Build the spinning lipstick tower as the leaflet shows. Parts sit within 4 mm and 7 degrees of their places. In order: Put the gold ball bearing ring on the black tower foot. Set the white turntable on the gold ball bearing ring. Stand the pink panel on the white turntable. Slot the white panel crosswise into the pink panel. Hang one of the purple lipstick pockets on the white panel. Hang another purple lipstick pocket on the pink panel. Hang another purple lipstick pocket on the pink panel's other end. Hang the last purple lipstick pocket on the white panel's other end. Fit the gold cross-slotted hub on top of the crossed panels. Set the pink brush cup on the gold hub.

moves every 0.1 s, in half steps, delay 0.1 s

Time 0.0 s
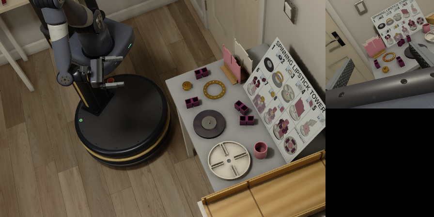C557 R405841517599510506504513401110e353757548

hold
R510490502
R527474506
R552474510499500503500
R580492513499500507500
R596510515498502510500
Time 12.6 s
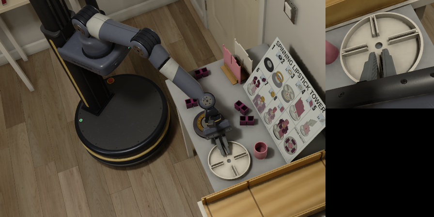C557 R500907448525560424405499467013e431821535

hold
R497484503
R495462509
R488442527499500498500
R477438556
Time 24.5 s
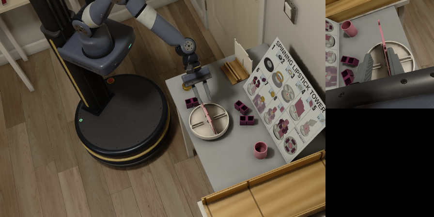C557 R484868490524564427405499468030e416771562

R534456577498498501500
R541472589
R543484593500496500500
R544488594
R543494593499496498500
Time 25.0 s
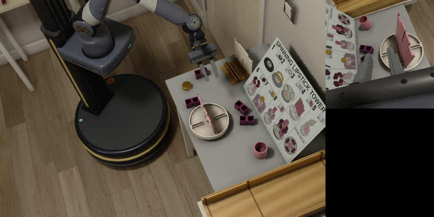C557 R494857511526564427406499465030e415766574

R545498592
R544502590500496500500
R545504592500496500500
R545506592500496500500
R544512590500496500500
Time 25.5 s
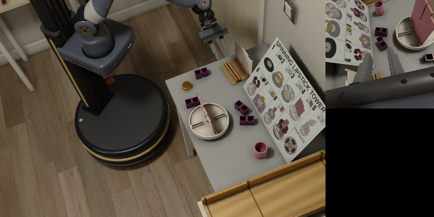C557 R507857536529563428407499462030e421769585

R546514589499496498500
R547520587499496498500
R547526582
R540532566500498500500
R531536541
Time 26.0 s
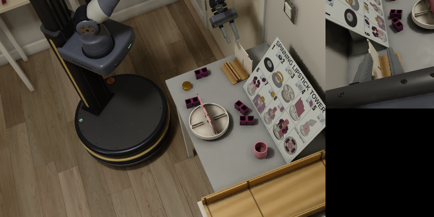C557 R519861558531562428408499460030e431779597

R520532520
R508516508
R500502500
hold
R497500497500498500500
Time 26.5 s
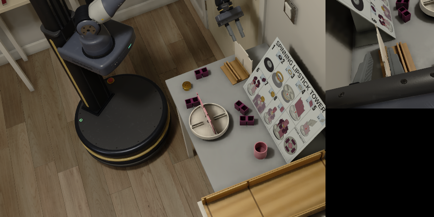C557 R525869566531562428409499459030e435786600

hold
hold
R501512493
R505528487
R505536482
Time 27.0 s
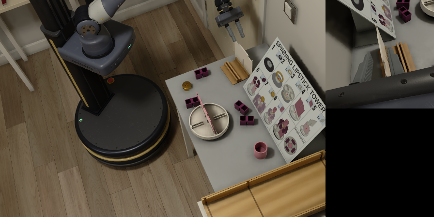C557 R525870566532562428409499458030e436786600

R505536482
R504536485
R503530488
R500518491
R499506494
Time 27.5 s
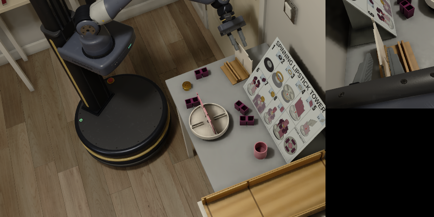C557 R527880562532562428409499458030e440793598

hold
hold
hold
R498498501500500500470
hold
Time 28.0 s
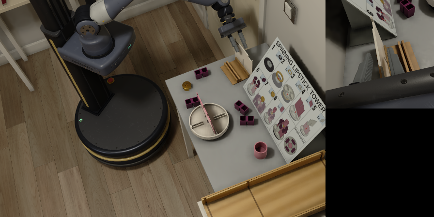C557 R528881561532562428409499458030e440793597

hold
hold
hold
hold
R497484499
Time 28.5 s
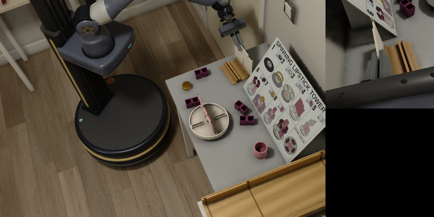C557 R528881561532562428409499458004e441793597

R497458499
R497428499
R497406499
R494396492500494500500
R485398476500482500500
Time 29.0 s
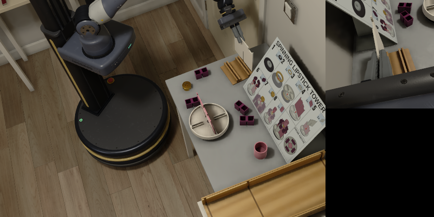C557 R528865561532562429409499458003e436786597

R475408458499472498500
R467422440499466498500
R462438434500464500500
R461452432500464500500
R464462437497466497500
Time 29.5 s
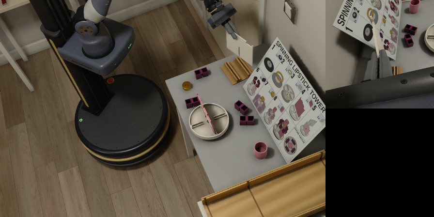C557 R521844547551563441425499434003e418767588

R468468442492468491500
R469472444489468485500
R470476447492468486500
R472482456493472490500
R481486471498480495500
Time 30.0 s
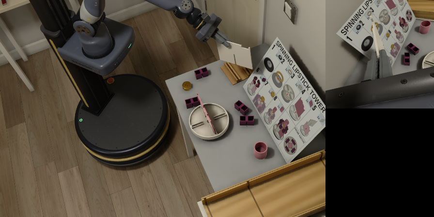C557 R513837532573553456449500414003e404758579

R487492481499486498500
R491492484499490498500
R492488482498490495500
R492486482500488496500
R485490476502484499500
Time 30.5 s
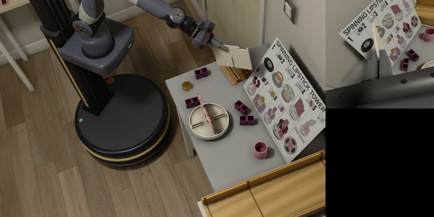C557 R510835527579550466460501408003e399756575

R474492461502474504500
R463492446502468510500
R458494444502468514500
R457496442501468517500
R456496441498468516500
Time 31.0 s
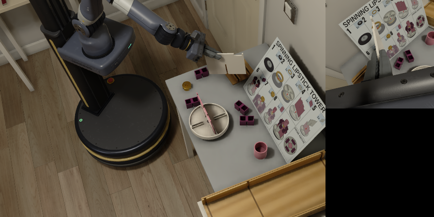C557 R502833515582556488485501401003e395756567

R455498437499466512500
R452500431501464506500
R450504426501466502500
R448510422499466498500
R451518428499470498500
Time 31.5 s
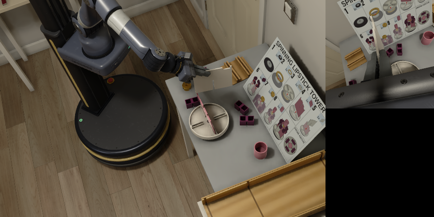C557 R490833496577562513517501401003e395763551

R460526443500478500500
R475528467500486500500
R489518485
R497504499499498498500
R499498503
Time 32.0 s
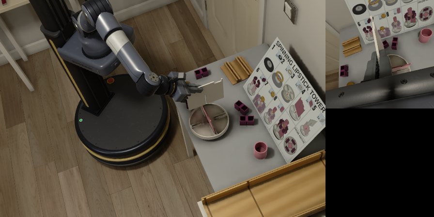C557 R483839485575562525531501405003e396773537

R499498503500500500500
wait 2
R498498501
hold
R493510499500498500500
R489526496500496500500
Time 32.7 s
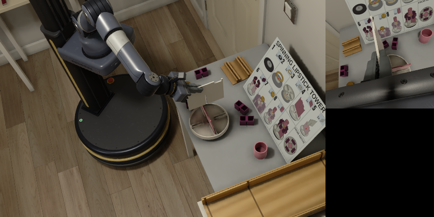C557 R483840485575562525532500405003e396773537

R492542497500496500500
R496552500
R498558501
R498558501
R499554503
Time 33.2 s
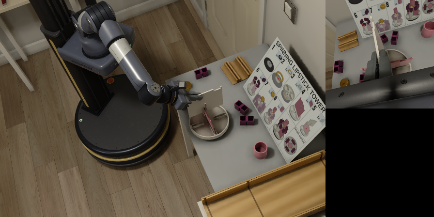C557 R482853484574562527534500406003e397777533

R501554502
R503556503
R506556504
R506546504
R502534504
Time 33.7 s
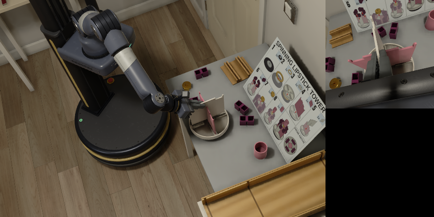C557 R483869485574562527534501406003e401784529

R499524503
R498520501
R498512501
R498504501
hold
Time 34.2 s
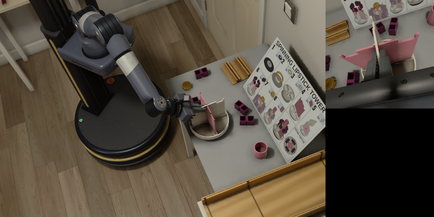C557 R483875485574562527534501406003e402787527

hold
R498502501500500500532
hold
hold
hold
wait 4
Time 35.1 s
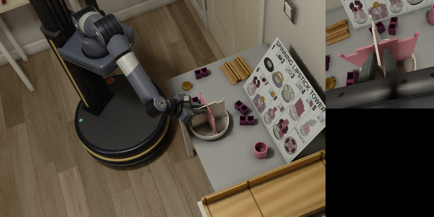C557 R483875485574562527534501406023e402788527

hold
hold
R498488501
R498464501
R504440505500506500500
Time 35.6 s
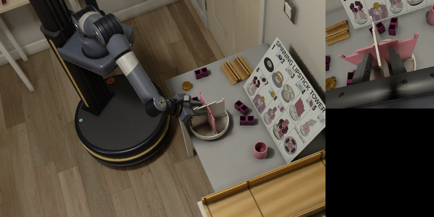C557 R483875485574562527534501406035e402787527

R519428513500518500500
R535436524500530500500
R544460531499536498500
R548482534499538498500
R547496532500538500500
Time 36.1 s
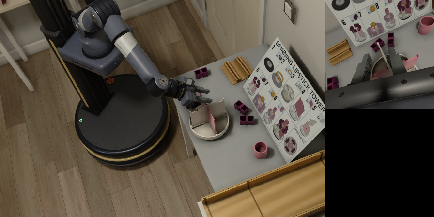C557 R490860489578562512515500401035e401775538

R545502528500538500500
R540508526502538499500
R538512527502538499500
R535516526501536497500
R535518524499538498500
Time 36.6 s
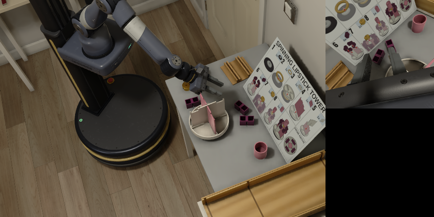C557 R503862497576562482476501403035e407771550

R533522520500538500500
R532526523500538500500
R530528524499536498500
R530534524499538498500
R529544520497538499500
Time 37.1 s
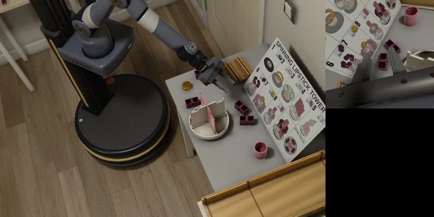C557 R511868503567561458446501416035e418774558

R525560517498536501500
R516578511498530501500
R507586506499522503500
R502578504
R498556501
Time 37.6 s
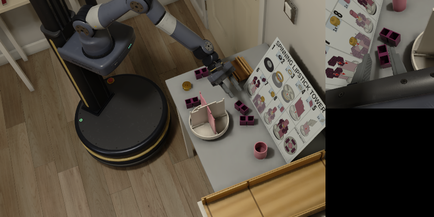C557 R517889507550561439423499436035e432788563

R496526500
R497506499
R498500501
R498500501
hold
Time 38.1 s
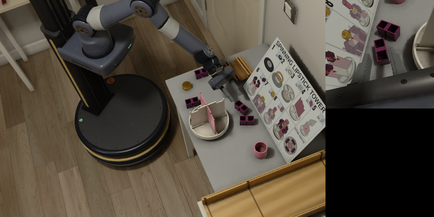C557 R517894507551561439424499436035e435793562

hold
R503514492499502498500
R507532486
R509538485
R508532488
R505520491
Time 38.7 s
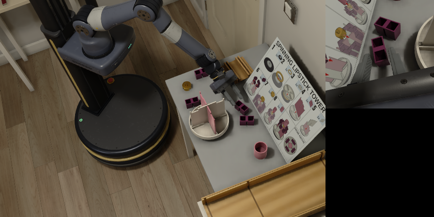C557 R518900505550561438423499436035e438799561

hold
R497500499
hold
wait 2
R498498501500500500465
hold
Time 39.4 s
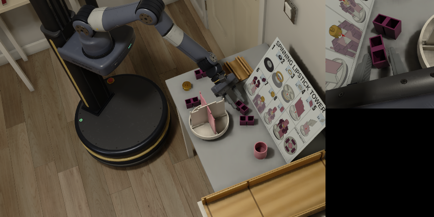C557 R519903504550561438423499436035e439802560

hold
hold
R497486499
R497464499
R497440499
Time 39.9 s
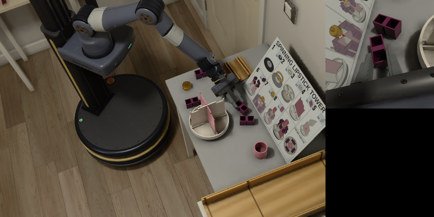C557 R519902504550561438423499436026e439801560

R500420500
R500406500
R498404501
R495404498500504500500
R489400494500510500500
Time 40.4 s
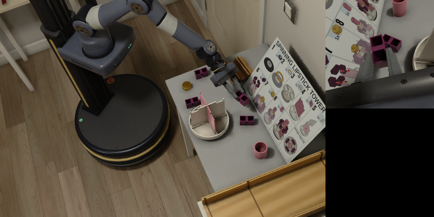C557 R519884504550561439423499436026e432787563

R473410488500518500500
R451422478500526500500
R434440468498532501500
R423464464498532501500
R426486467500528500500
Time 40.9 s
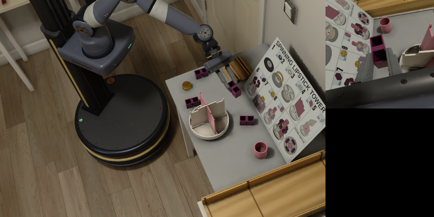C557 R510860499538561430413499452026e423775566

R441508476500520500500
R463516486500512500500
R484512494
hold
R498500501
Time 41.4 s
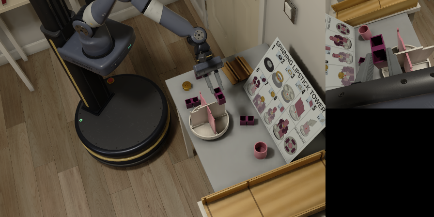C557 R497860494526561425406499466026e420773565

hold
hold
R498512501
R496524500498500501500
R496532500
R498534501
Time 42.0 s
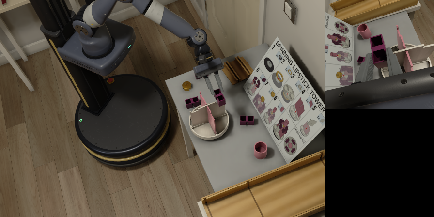C557 R497863494526561425406498466026e421774565

R498534501
R498532501
R497528499
R497520499
R497510499
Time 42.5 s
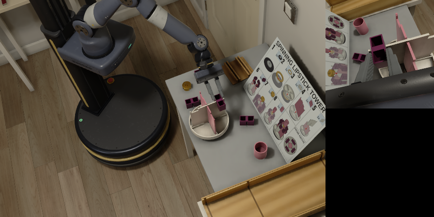C557 R497873494526560424406498466026e425779563

R498504501
R498500501
hold
hold
R498500501502500499510
hold
